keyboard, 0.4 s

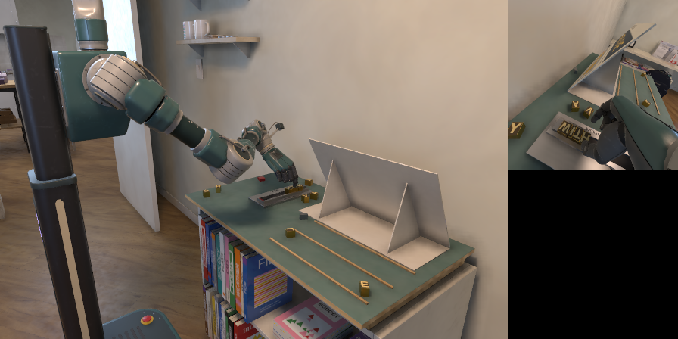R 126 453 1191, 27 94 19, 59 -1 -81, 22, tips 15 21 124, 15 73 125, 7 44 74, -10 41 66, -22 40 59. Base. Camera 569, 0 32 95, 100 1 0

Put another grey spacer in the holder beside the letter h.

> d12 r21 s70 i1 q20 l1 little 0 -1 1
